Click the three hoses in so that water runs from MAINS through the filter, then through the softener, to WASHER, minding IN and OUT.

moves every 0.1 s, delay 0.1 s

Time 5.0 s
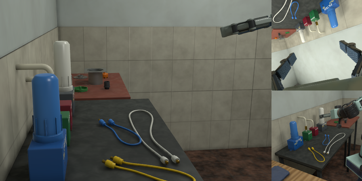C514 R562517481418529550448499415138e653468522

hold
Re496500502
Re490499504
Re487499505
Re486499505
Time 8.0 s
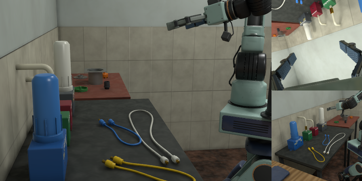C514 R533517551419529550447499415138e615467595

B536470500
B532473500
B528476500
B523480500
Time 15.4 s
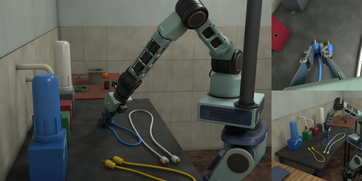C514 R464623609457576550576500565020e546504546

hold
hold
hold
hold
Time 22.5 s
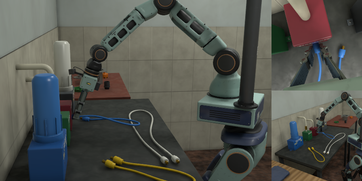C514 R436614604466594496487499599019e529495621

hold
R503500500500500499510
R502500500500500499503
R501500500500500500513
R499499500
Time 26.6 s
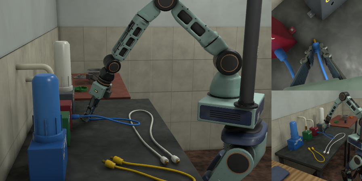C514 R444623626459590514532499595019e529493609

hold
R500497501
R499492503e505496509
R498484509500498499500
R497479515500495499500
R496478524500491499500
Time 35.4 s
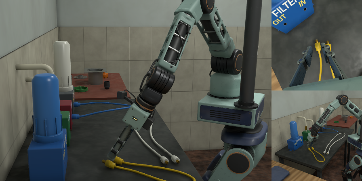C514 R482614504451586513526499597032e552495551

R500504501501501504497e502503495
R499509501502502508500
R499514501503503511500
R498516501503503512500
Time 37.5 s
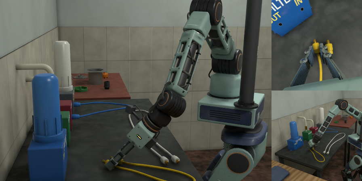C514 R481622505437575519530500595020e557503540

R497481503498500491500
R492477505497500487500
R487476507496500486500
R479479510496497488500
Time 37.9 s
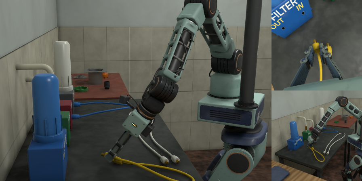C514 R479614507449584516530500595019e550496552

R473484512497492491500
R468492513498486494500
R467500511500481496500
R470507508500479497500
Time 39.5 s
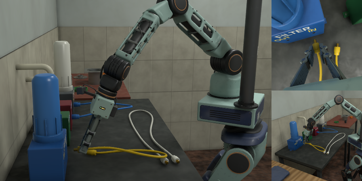C514 R456613514461592495488500599019e532499571

R488499500501499497500
R490500500
R493501501
R496501500
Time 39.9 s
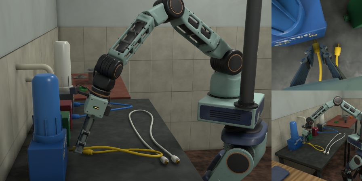C514 R452613514465593496486499599019e528502572

R496502500
R495502499
R494500499
R494499499
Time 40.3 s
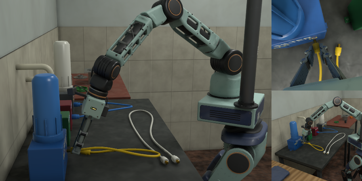C514 R451614514464593496486499599019e527504572

R493499499
R493500499499500501500
R494500499
hold
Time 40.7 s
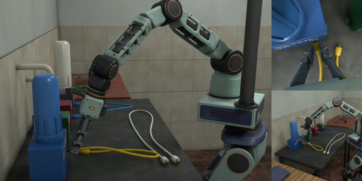C514 R450613514465594496486499599020e527505572

hold
hold
hold
R491499498500500502500
R486497498
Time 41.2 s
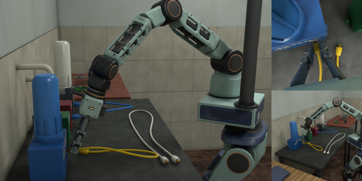C514 R449613514465593495486500599019e527505572

R481496497499500503500
R476495497498500504500
R476495497498499505500
hold
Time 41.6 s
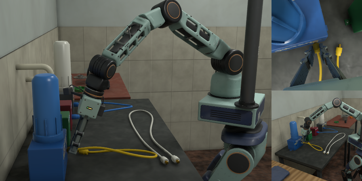C514 R447613513465594497487499599020e525507571

R484496498498500505500
R489497498499500504500
R496498499499500502500
R503500501499500500500
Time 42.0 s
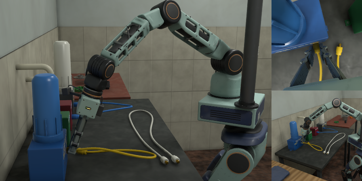C514 R447613513466594496487499599020e525507571

R505500501
hold
hold
R504500501
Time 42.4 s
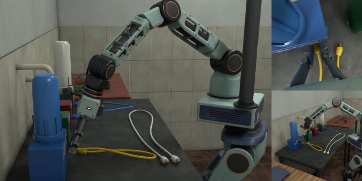C514 R447613513465594495487500599020e526505572

R503500501500500499510
R502500500501500499503
R500500500500500499512
R498500500500500500500
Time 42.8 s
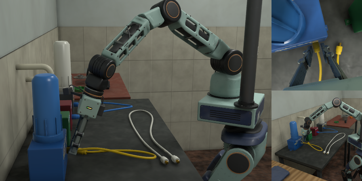C514 R448613513466594496486499599027e526506572

R498497501500500500509
R502491500
R506486501
R512480503
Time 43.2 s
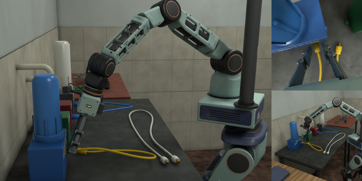C514 R448611513466594496486500599036e526505572

R517478505500502501500e513479508
R518483510501506502500
R516493516501509503497
R510507523501513505500
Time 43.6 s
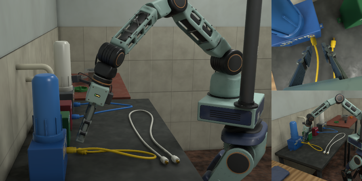C514 R455603517464593498492499600036e532497575

R504517529501517507500
R500521527500517508500
R498519524500515507500
R499513518500511505500
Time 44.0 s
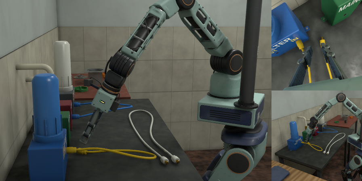C514 R457610528455589508515499599033e538493570

R499509511500507504500
R499504505500504502500
hold
hold
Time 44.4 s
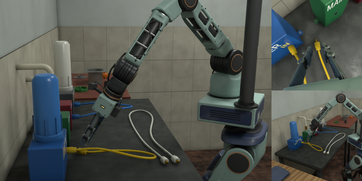C514 R456613532452587512525500597033e540493566

hold
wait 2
R499505501500500498500
R498510501499500496500
R496515502499501495500
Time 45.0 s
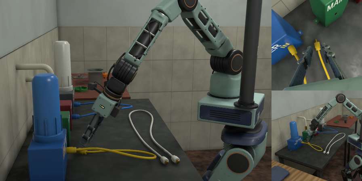C514 R456614532453587512524500597033e539494566

R495517501499501496500
R495516501499500497500
R497513500
R498509501
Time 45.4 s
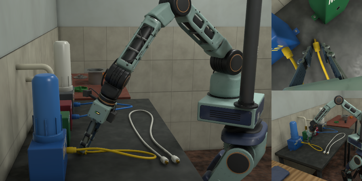C514 R454621533458590511525500597033e534499568

R498506500
hold
hold
R500501500500500500467
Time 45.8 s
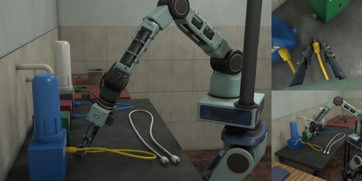C514 R454623533458590511525500597033e532500567

hold
hold
R500501500
R500501500
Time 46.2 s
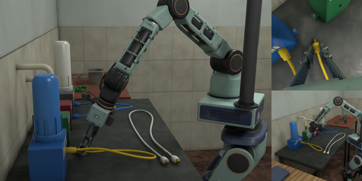C514 R454623533458590511525500597020e532501567

hold
hold
hold
hold
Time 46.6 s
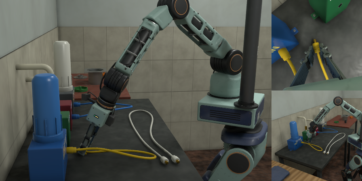C514 R454623533458590511525500597019e532501567

hold
R500497501
R500492503
R499484510500498500500
R499479517500496499500
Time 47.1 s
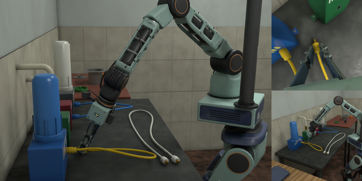C514 R454620535458590511524500597019e533498569

R499478526500493498500
R497481533500490498500
R496489537500486498500
R495497537500484498500
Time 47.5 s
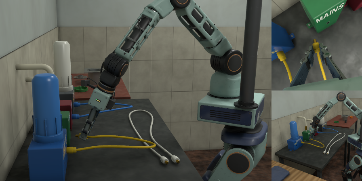C514 R453613546459591506513500599019e535492579

R495501535500485498500
R495502530500487498500
R496502520500490499500
R498502513500493500500
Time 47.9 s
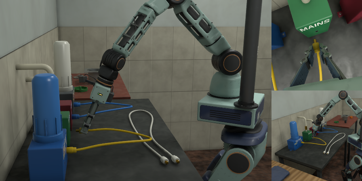C514 R451613560461592497492500600019e534489594

R500501506
R500500502500499500500
hold
hold
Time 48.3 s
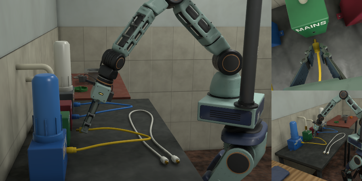C514 R451613562462592495487500599019e533489599

hold
R496499500
R492499501500500499500
R489499501
R488499501
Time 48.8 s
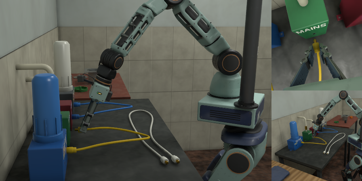C514 R449613563462593495488500599019e531491600

R491499501500499500500
R494501500
R496503499
R496502499
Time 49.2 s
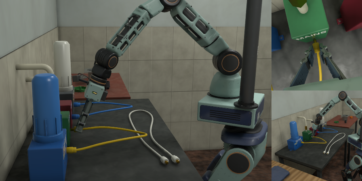C514 R445613563463593495487500599019e529493601

R495501499
R494500500500500501500e496504503
R492500499
R490500499
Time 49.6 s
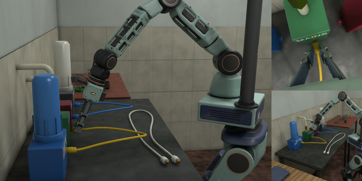C514 R444613562463593495487500599019e528493601

hold
hold
hold
R490498499499500502500
R484497498499500503500
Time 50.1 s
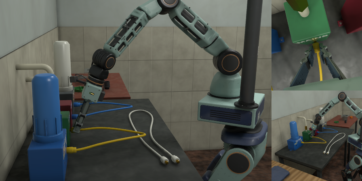C514 R443613562463593495487500599019e527494602

R479496497499500504500
R474495497499499505500
R474495497499499506500
R478495497
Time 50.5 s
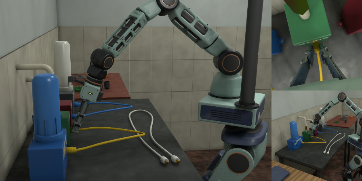C514 R441613562464593496487499599019e526496602

R482496497499500505500
R487497498499500504500
R495499500499500502500
R502500501499500500500
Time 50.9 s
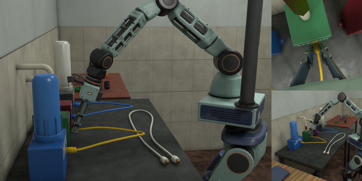C514 R441613562464593496487499599019e526496602

R503501501
R503501501500500500500
hold
hold
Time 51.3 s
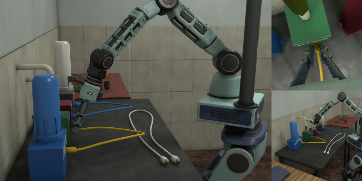C514 R441613562463593495487500599019e527495602

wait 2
R502501500500500499510
R501501500500500499504
R501499500500500499514
R500497500
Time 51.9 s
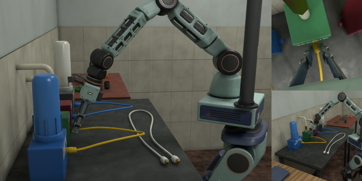C514 R442614562464593495487500599023e527495602

R502494501500500500512
R505488501
R512481501501499500500
R520475500501498500500
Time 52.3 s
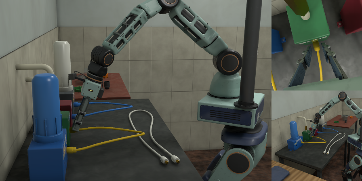C514 R443610562464593495487500599036e528493603

R528476497501494498500
R534480493501488497500
R537488487501481496500
R540495481501475495500
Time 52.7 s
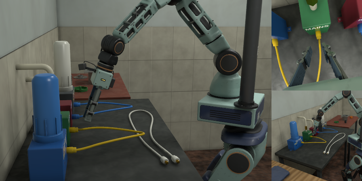C514 R458600559468594491469499595036e539483607

R540500478500472494500
R540502476500470495500e498504522
R540502475499468496497e496507523
R540502475497468497500
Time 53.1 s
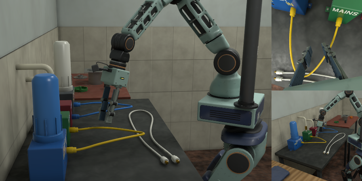C514 R473600551479596481436501577035e540483613

R539502476496469498500
R540502476495469498500
R540502475494470499500
R540502475493470500500
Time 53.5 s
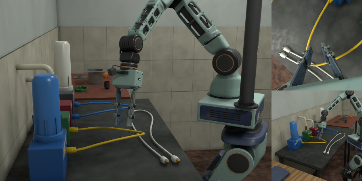C514 R490601540493595469409507540033e538486621

R539504476492471502500
R537508478492475502500
R535513479493478502500e482521509
R533518479494481502500
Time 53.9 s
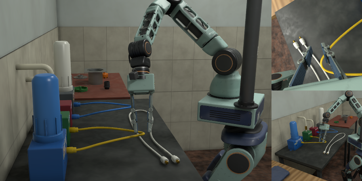C514 R507603530505591459400506501033e533493628

R531520481494484502500
R526519485495488502500
R519516489496491501500
R514512492497494500500
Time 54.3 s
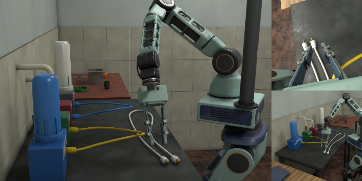C514 R519611522512588454402502478033e526500627

R507506496498497500500
R503502499
hold
hold
R500504499501500500497
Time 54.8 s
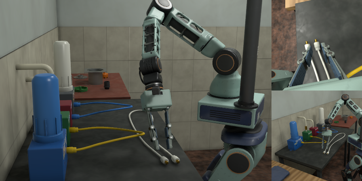C514 R522614521514587452403501474033e524503625

R501509497502500501500
R502514495502500501496
R502516495502500501500
R501515496
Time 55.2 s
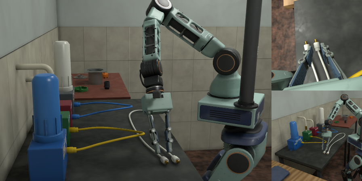C514 R523617519513588454404501474029e523503621

R501513497
R501509498
R500506499
hold
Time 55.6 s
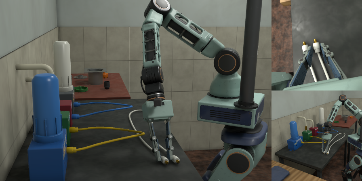C514 R523623518513588455404501474029e521504616

R500501500
R500501500501500500490
R500501500501500500490
R501501500500500500473
